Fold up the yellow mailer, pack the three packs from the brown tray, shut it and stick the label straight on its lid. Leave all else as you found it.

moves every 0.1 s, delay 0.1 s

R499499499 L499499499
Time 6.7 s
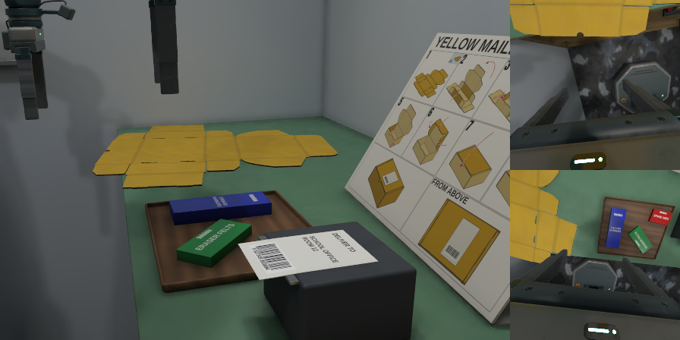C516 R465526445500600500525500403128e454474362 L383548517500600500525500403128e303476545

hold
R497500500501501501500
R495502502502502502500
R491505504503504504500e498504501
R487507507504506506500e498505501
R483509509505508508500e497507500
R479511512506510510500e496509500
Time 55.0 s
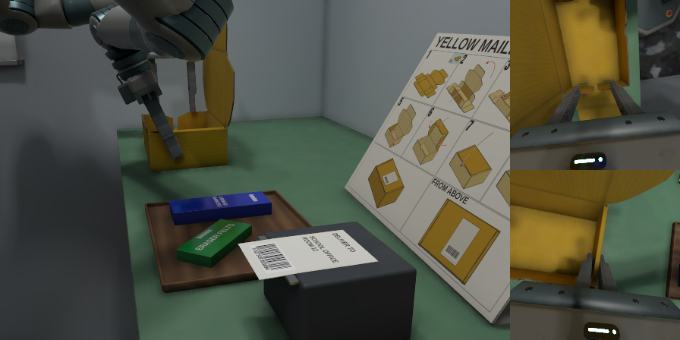C516 R460566496537593507528496404011e477499418 L451555552503600491404500473072e365493546

R501510497497500500500
R501513497
R501516497
R501518497
R501518497
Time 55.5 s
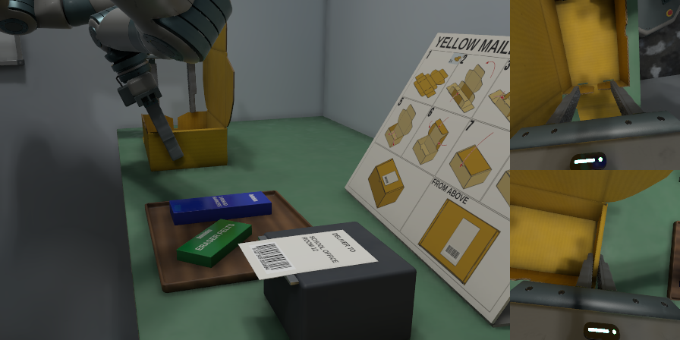C516 R460567496538592508528496404011e477499418 L451555552503600491404501473072e365493545

R501517497
R501515497
hold
hold
hold
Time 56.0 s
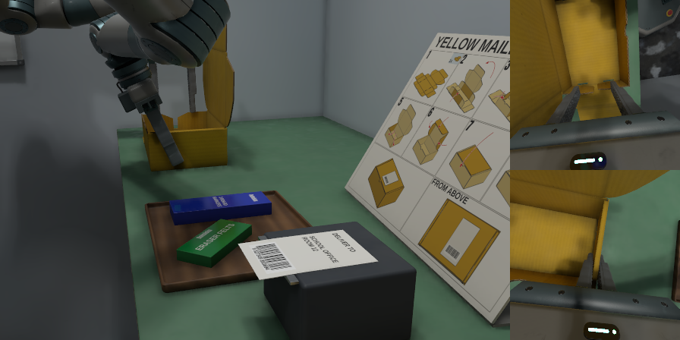C516 R460570496537592508528497404010e476501417 L451555552503600491404501472072e365493545

hold
R501505498500500501500 L497499497
R501501499503500502500e507499494 L495488500
R501500499 L494483509498494501500
R502500498501499500500 L497481519499487501500
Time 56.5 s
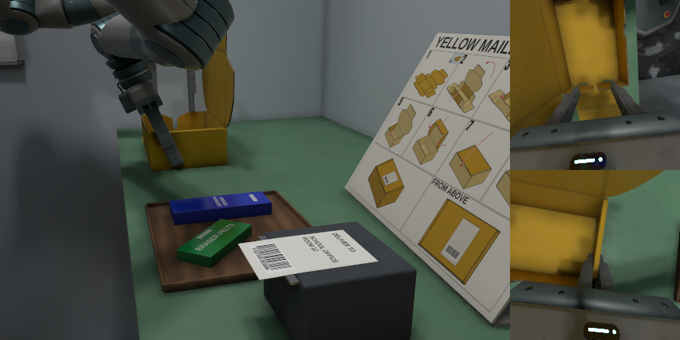C516 R460570496536593510528500404009e477501416 L450554552502599490404499472073e365493546

R504500496 L504489517500478501500
R507500494500499500500 L511496510501473501460
R515500491500499500500 L516502503501470500460
R523500487500498500500 L518503501501470500460
R531500483500498500500 L517503501501470500466
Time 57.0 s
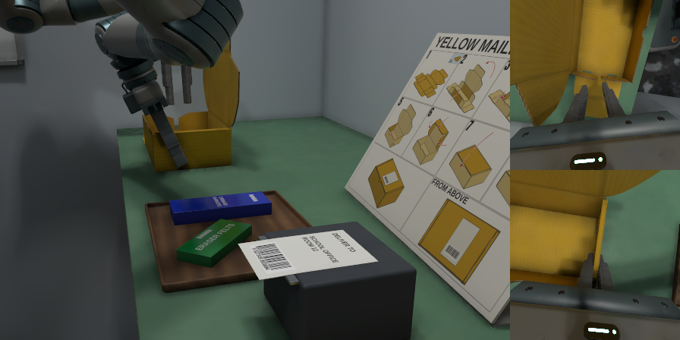C516 R463570494536593511529500404009e480500414 L453551558505600491419498441033e367492546

R536500481500498500500 L517503501501470501500
R539500480500498500500e526492475 L516503501501469501500
R539500479500497499500 L517503501501469500500
R539499479500497499500 L516503501502469500500
R538499479500497500500 L516503502502469500500
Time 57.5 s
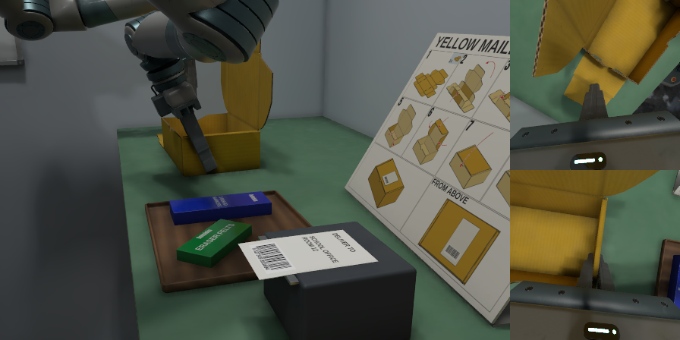C516 R478570487535593513533500406009e491498403 L461552559507600495455498411000e373495542

R539499479500498500500 L516503501501469501500
R538500479500498500500e520490475 L516504502501470501500
R535500481500498500500 L516506503501470501500
R530500483500498500500 L514510508502470500500
R522499487 L509520515502472500500
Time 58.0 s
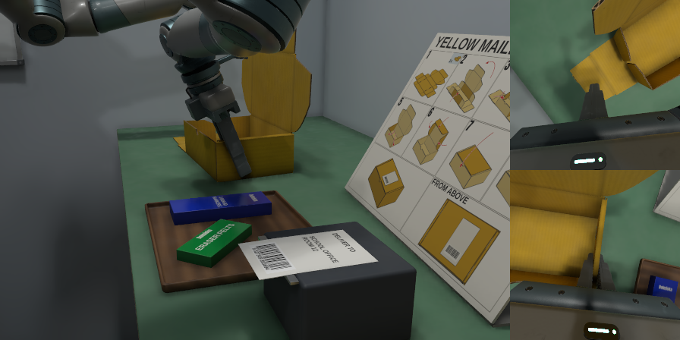C516 R495570478534593514537500407009e500494391 L468555561507600500499500400000e381498538

R515499491500499499500 L504529523503475500500
L500534526503479501500
L498532526503482500500
L497525519502487500500
L497516513502492500500
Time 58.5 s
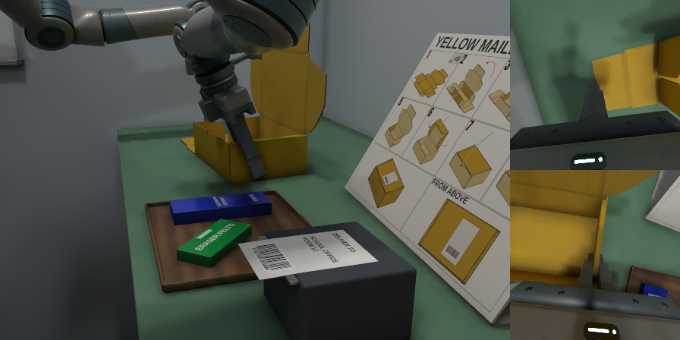C516 R500570476534593515539500408009e503493386 L469567571505600505534503406000e387501534

L498508506501496500500
hold
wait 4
R500499498500500500500 L500498498
hold
hold
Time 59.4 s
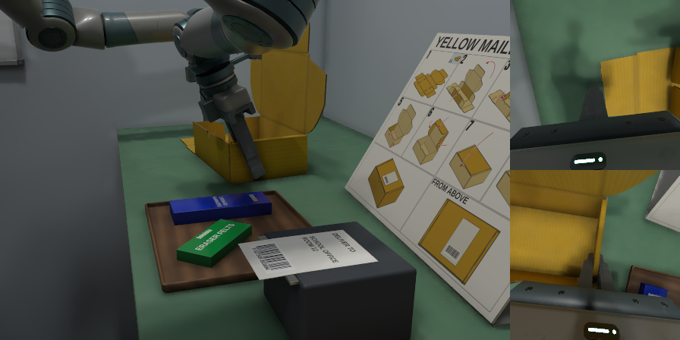C516 R500570476534593515538500408009e503493386 L469571573505600506539504408000e388501533

R500498498
hold
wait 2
L498503497
L498507496500499500500
L497508495
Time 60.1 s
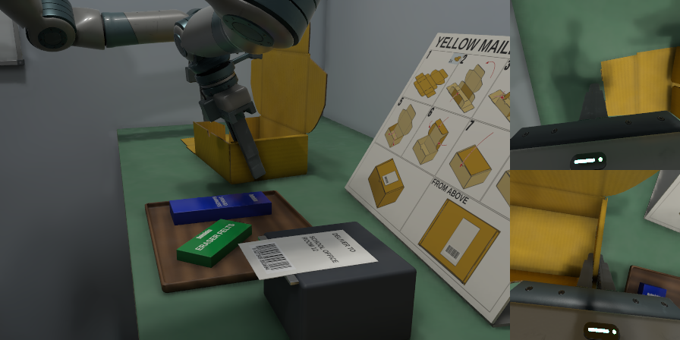C516 R500570475534593514538500408009e503493386 L469571573505600506539504408000e388501533

L499506495
L500503494
L502501492
L503501490
L503501489
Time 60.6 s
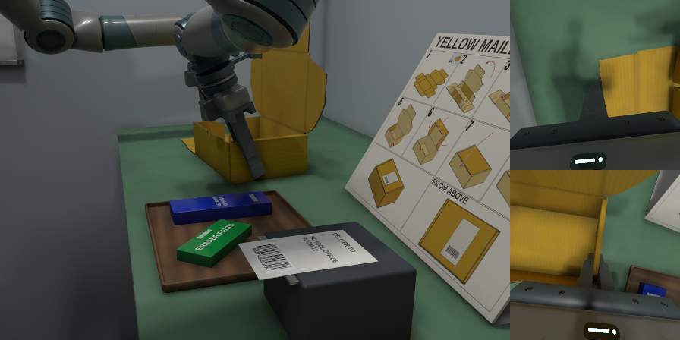C516 R500570475534593514539500408009e503493386 L468573572505600506539504408000e387502532

L503500492
L502497494
L501492495499500499500
L501487495498500499500
L501481495496500498500
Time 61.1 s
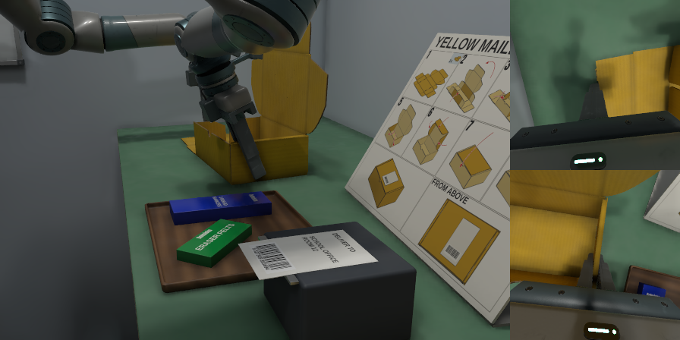C516 R500570475534593514538500408009e503493386 L469572570505600506539504408000e388503532

L502477493494500497500
L503473491493500497500
L504471488493500497500
L505470486493500497500
L506473484493500497500
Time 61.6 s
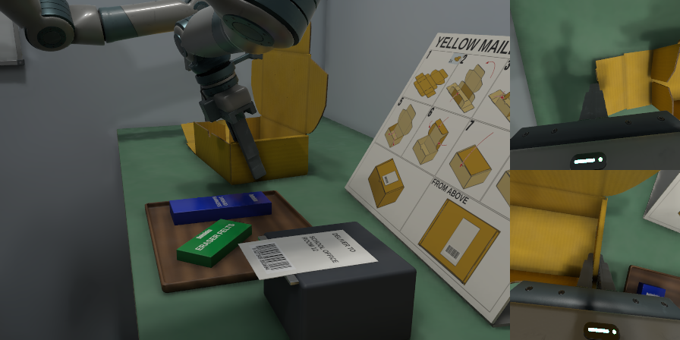C516 R500570475534593514538500408009e503493386 L470561567509600497539494408000e386500534

L505482486
L504493488496500498500
L504500489495500498500
L504502488494500498500
L505500485494500498500
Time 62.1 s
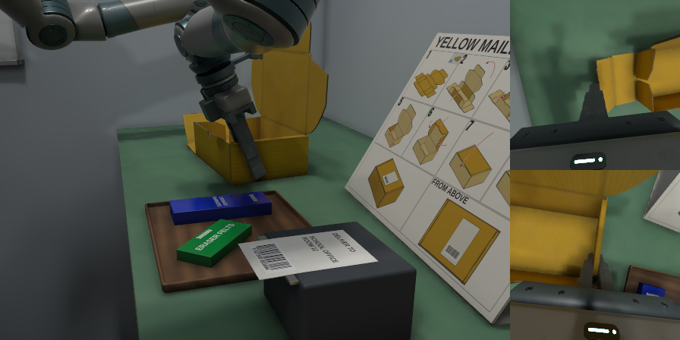C516 R500570475534593514538500408009e503493386 L472557563511599491539487409000e387500534

L506496483495500498500
L505496486496500498500
L502497494
L494503513
L486508531
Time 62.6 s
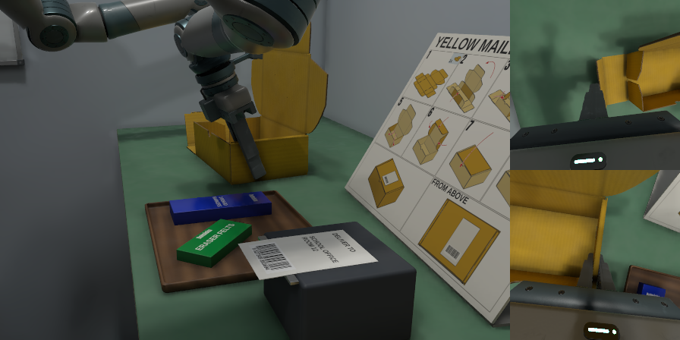C516 R500570475534593514538500408009e503493386 L474556559513598486539481410000e388501533

L483518538499500499500
L485526532498500499500
L491532518498500499500
L498532505498500499500
L507522495498500498500
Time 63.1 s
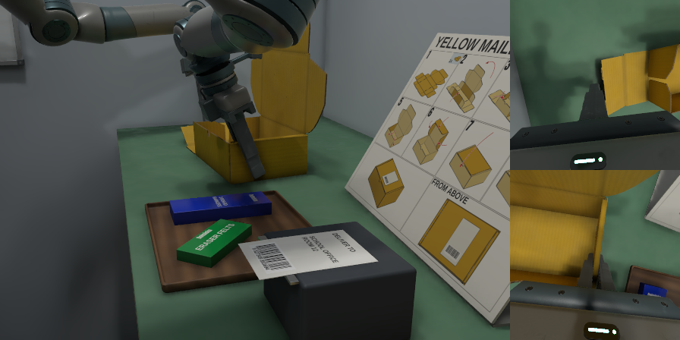C516 R500570475534593514538500408009e503493386 L469567572514597482539478410000e388498536

L515507490497500498500
L516487486495500497500
L513472483493500497500
L511461476492500496500
L512456469491500496500
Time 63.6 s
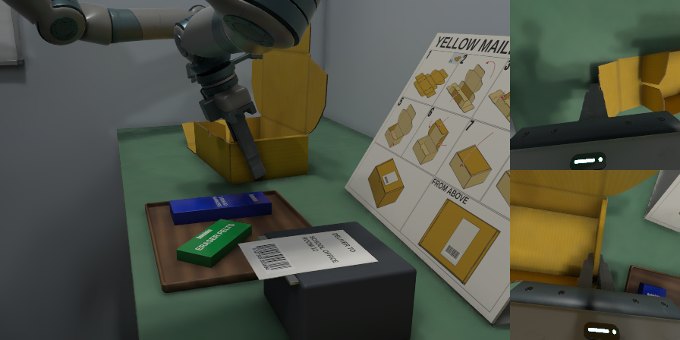C516 R500570475534593514538500408009e503493386 L474566567518595475538470412000e392497534

L515456461491500496500
L516460459491500497540
L513472468494500498540
L507485482496500499540
L501495494498500499538
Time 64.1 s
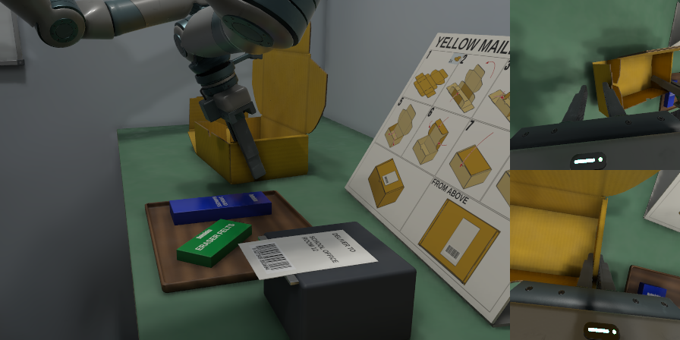C516 R500570475534593514538500407009e503493386 L480550553522591465536459416046e392499533

hold
hold
hold
hold
L507498482
L513497467
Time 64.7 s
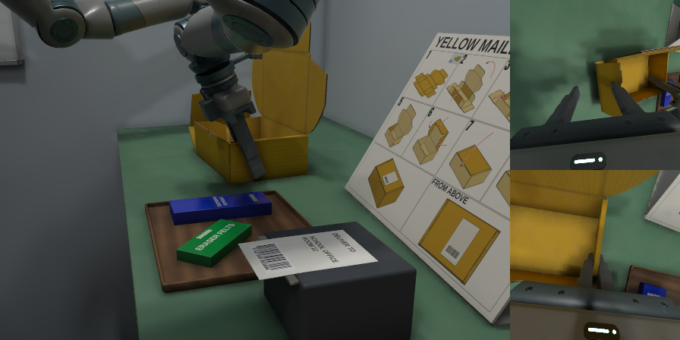C516 R500570475534593514538500408009e503493386 L480549553523590464536457417074e392499533

L519500454
L519504453
L518509457
L515512462499500499500
L512511470
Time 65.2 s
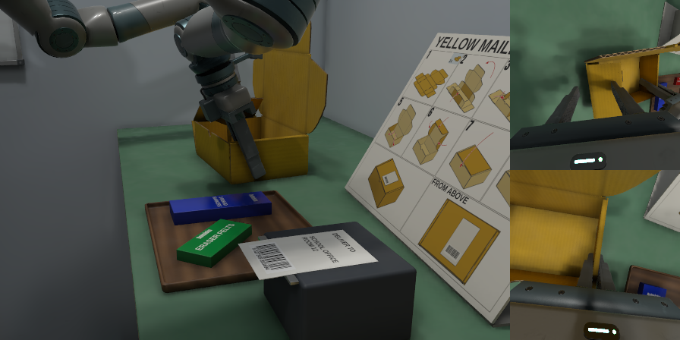C516 R500570475534593514538500407009e503493386 L487550537523590464536458417074e395504526

L509508478500500500486
L503507485507499502500
L498508491515499503493
L492511493521498502500
L487513495524497500497
